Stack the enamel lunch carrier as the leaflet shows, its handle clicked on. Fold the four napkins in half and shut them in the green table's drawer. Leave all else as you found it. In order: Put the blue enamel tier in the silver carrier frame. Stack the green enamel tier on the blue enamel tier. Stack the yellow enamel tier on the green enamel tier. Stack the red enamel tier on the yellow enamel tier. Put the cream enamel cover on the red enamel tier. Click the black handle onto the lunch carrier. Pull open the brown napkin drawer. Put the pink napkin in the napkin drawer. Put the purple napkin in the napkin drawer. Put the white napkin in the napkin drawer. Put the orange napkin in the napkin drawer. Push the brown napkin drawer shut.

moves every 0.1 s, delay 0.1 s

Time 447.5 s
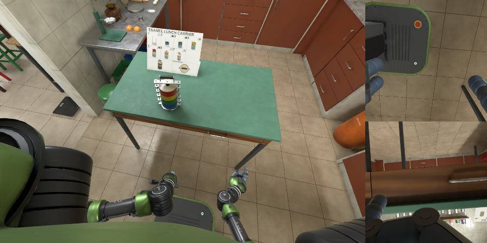C558 R580725312519538591402500521000t500443650i512453569m488453569e564648200 L487699278500600500520500598100t500559646i512443647m488442647e399639245

Ri500619579
Rt500476489
Rm500616581
Rm500616581
Rt500476489m500616581
Rt500477489i500620580
Ri500620580
Rm500616582
hold
Rt500476490i500620581
hold
hold
Rt500477490
hold
Rt500477490
Rt500478491
hold
Rt500477491
Ri500620581m500616583
hold
Rt500476491
hold
Rt500476491
Rt500476491
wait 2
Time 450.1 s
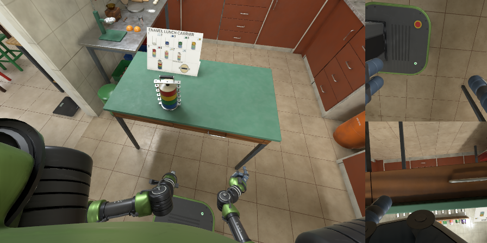C558 R580725312519538591402500521000t500452646i512450568m488450568e564648200 L487699278500600500520500598100t500559646i512443647m488442647e399639245

Rt500476491
hold
hold
hold
hold
Rt500476491
hold
hold
Rm500620581
hold
hold
hold
hold
hold
hold
hold
Rt500476491
hold
Ri500621581
Rt500475492
Rt500475492
hold
hold
Rt500476492
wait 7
Ri500621581
hold
hold
Rt500476493
hold
hold
Rt500476492i500614584m500614584
Rt500471489i500624580m500623580
Rt500459482i500634575m500634575
Rt500454478i500643569m500643569
Rt500452473i500644569m500644569
Rt500460476
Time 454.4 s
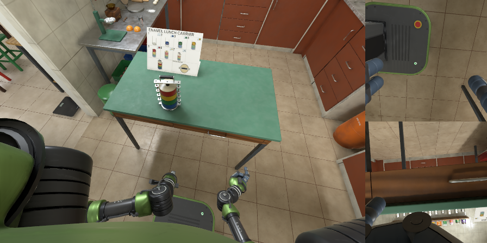C558 R580725312519538591402500521000t500436644i512447565m488447565e564648200 L487699278500600500520500598100t500559646i512443647m488442647e399639245

hold
Rt500472480
Ri500648574
hold
hold
Rt500475481
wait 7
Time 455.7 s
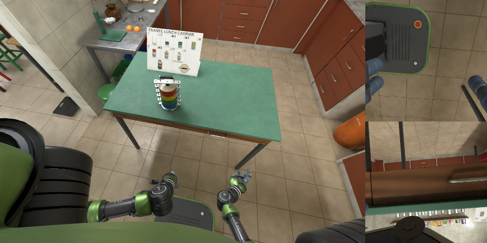C558 R580725312519538591402500521001t500427639i512445562m488445562e564648200 L487699278500600500520500598100t500559646i512443647m488442647e399639245

hold
hold
Rt500473481
Rm500649575
hold
Ri500649575
hold
hold
Rt500474481
Rt500473481
hold
hold
Rt500473481
hold
hold
Rt500473481
hold
hold
Rt500473481
hold
Rt500472481
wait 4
Rt500473481
hold
hold
Rt500473481
hold
Rt500472481
hold
Rt500478486i500638582m500638582
Rt500501501i500625588m500625588
Rt500534510i500597595m500597595
Rt500567507i500563593m500563593
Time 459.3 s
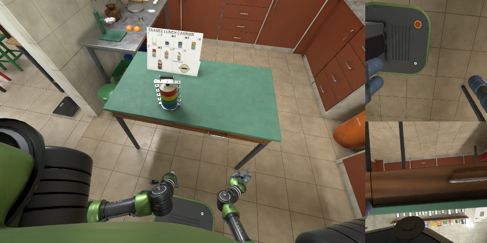C558 R580725312519538591402500521000t500436642i512445565m488445565e564648200 L487699278500600500520500598100t500559646i512443647m488442647e399639245

Rt500586489
Rt500574475
Rt500554476
Ri500534517m500535517
Rt500526481i500526510m500528510
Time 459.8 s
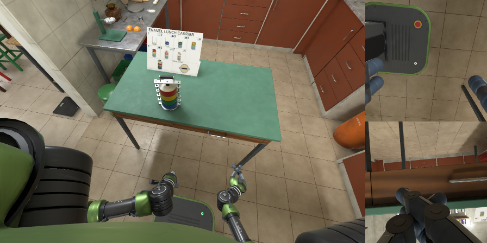C558 R580725312519538591402500521000t500517644i512480645m488481646e564648200 L487699278500600500520500598100t500559646i512443647m488442647e399639245

Rt500520485i500526510m500524509
Rt500494499i500544513m500544511
Rt500460506i500565512m500565508
Rt500426502i500587504m500581505
Rt500414500i500585504m500589505
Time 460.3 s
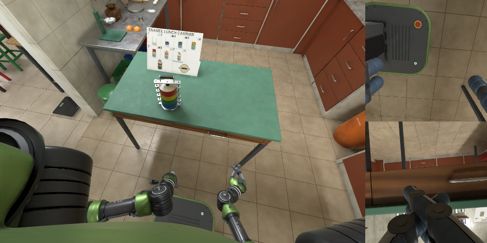C558 R580725312519538591402500521000t500517640i512482646m488479644e564648200 L487699278500600500520500598100t500559646i512443647m488442647e399639245

Rt500418504i500588505
Rt500418506m500594508
Rt500417507
Ri500588505
Rt500414505i500584502
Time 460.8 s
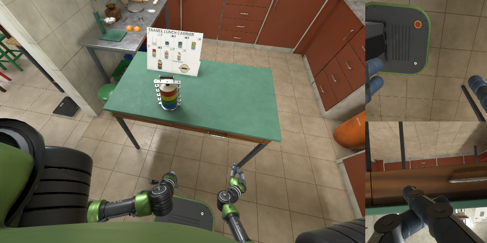C558 R580725312519538591402500521024t500488646i512513657m488545657e564648200 L487699278500600500520500598100t500559646i512443647m488442647e399639245

Rt500463492m500521492
Rt500483496i500517493m500511495
Rt500493500m500508496
hold
Rt500499502m500505497
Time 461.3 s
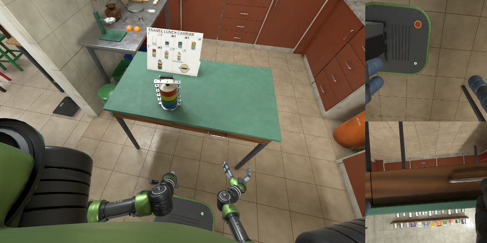C558 R580725312519538591402500521126t500425642i512573648m488569650e564648200 L487699278500600500520500598100t500559646i512443647m488442647e399639245

Ri500501499m500505496
hold
Rt500501502
Rt500501501i500499500m500503498
hold
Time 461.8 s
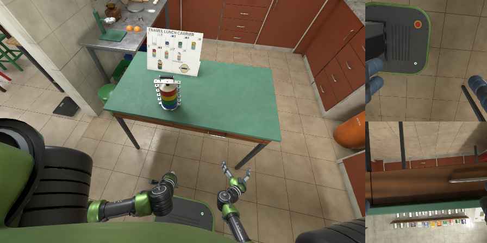C558 R580725312519538591402500521126t500424644i512575647m488573647e564648200 L487699278500600500520500598100t500559646i512443647m488442647e399639245

hold
hold
Rt500500501
hold
hold
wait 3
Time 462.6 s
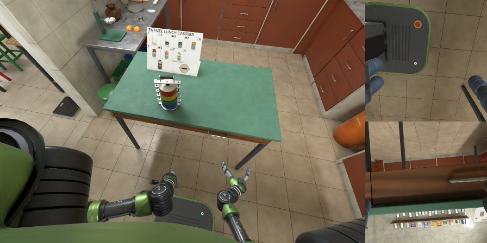C558 R580725312519538591402500521126t500425646i512574647m488574647e564648200 L487699278500600500520500598100t500559646i512443647m488442647e399639245

hold
hold
hold
hold
hold
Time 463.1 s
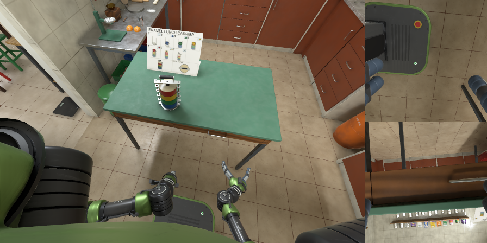C558 R580725312519538591402500521126t500425646i512574647m488574647e564648200 L487699278500600500520500598100t500559646i512443647m488442647e399639245

done
